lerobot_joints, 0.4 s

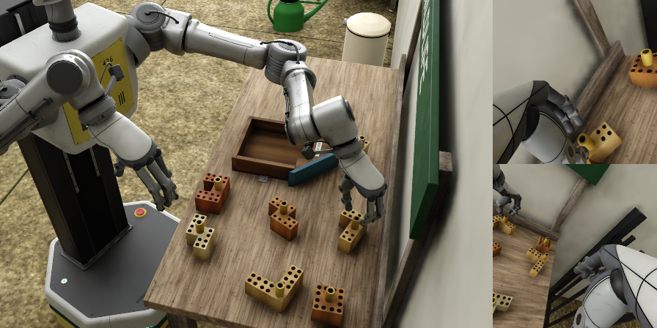R joints 88 77 -43 114 -94 97 -123, 515 -226 311, 0 0 -100, 100 0 0, 104, tips 9 -10 133, 25 112 135, 7 113 135, -11 113 131. L joints 74 38 -58 82 53 -74 48, 810 111 101, 0 0 -100, -98 18 0, 30, tips 15 -27 134, 26 -75 136, 6 -73 135, -11 -44 71. Torso joints 618. Camera 1049 -650 994, -42 58 -70, 82 58 -1
{"right_j1.pos": 87.9, "right_j2.pos": 76.8, "right_j3.pos": -43.1, "right_j4.pos": 114.0, "right_j5.pos": -94.1, "right_j6.pos": 97.3, "right_j7.pos": -123.2, "right_grip.pos": 100, "right_thumb_x.pos": 8.8, "right_thumb_y.pos": -9.9, "right_thumb_z.pos": 133.1, "right_index_x.pos": 24.9, "right_index_y.pos": 112.2, "right_index_z.pos": 134.9, "right_middle_x.pos": 6.5, "right_middle_y.pos": 112.7, "right_middle_z.pos": 135.4, "right_ring_x.pos": -11.4, "right_ring_y.pos": 113.1, "right_ring_z.pos": 131.4, "left_j1.pos": 74.0, "left_j2.pos": 37.8, "left_j3.pos": -57.6, "left_j4.pos": 82.4, "left_j5.pos": 53.4, "left_j6.pos": -73.5, "left_j7.pos": 47.9, "left_grip.pos": 29, "left_thumb_x.pos": 14.8, "left_thumb_y.pos": -27.5, "left_thumb_z.pos": 134.0, "left_index_x.pos": 25.7, "left_index_y.pos": -74.6, "left_index_z.pos": 135.5, "left_middle_x.pos": 6.4, "left_middle_y.pos": -73.2, "left_middle_z.pos": 135.4, "left_ring_x.pos": -11.1, "left_ring_y.pos": -43.8, "left_ring_z.pos": 71.4, "t1.pos": 617.8}

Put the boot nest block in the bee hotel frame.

{"right_j1.pos": 87.9, "right_j2.pos": 76.8, "right_j3.pos": -43.1, "right_j4.pos": 114.0, "right_j5.pos": -94.1, "right_j6.pos": 97.3, "right_j7.pos": -123.2, "right_grip.pos": 100, "right_thumb_x.pos": 8.8, "right_thumb_y.pos": -9.9, "right_thumb_z.pos": 133.1, "right_index_x.pos": 24.9, "right_index_y.pos": 112.2, "right_index_z.pos": 134.9, "right_middle_x.pos": 6.5, "right_middle_y.pos": 112.7, "right_middle_z.pos": 135.4, "right_ring_x.pos": -11.4, "right_ring_y.pos": 113.0, "right_ring_z.pos": 131.4, "left_j1.pos": 74.0, "left_j2.pos": 37.8, "left_j3.pos": -57.6, "left_j4.pos": 82.4, "left_j5.pos": 53.4, "left_j6.pos": -73.5, "left_j7.pos": 47.9, "left_grip.pos": 25, "left_thumb_x.pos": 14.7, "left_thumb_y.pos": -30.2, "left_thumb_z.pos": 133.5, "left_index_x.pos": 25.2, "left_index_y.pos": -70.5, "left_index_z.pos": 135.1, "left_middle_x.pos": 6.9, "left_middle_y.pos": -71.1, "left_middle_z.pos": 134.9, "left_ring_x.pos": -10.1, "left_ring_y.pos": -43.8, "left_ring_z.pos": 71.4, "t1.pos": 617.8}
